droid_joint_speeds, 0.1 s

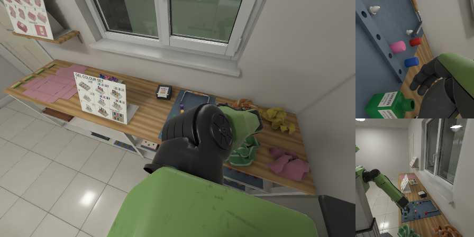R joints -50 40 124 -113 103, 35 -411 841, -54 -3 -84, -3 -100 5, 52, tips 15 13 124, 24 80 126, 7 81 125, -10 40 66. Torso joints 781. Base. Head -72 56. Camera 72 -68 1524, 17 -53 -83, -95 -31 0

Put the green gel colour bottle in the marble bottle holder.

[0.14, -0.15, -0.32, 0.21, -0.14, 0.53, 0.005, 0.030, 0.000, 0.000, -0.016, 0.000, 0.000, -0.010, 0.000, 0.000, 0.000, 0.000, 0.000, 0.000, 0.000, 0.00, 0.00, 0.00]
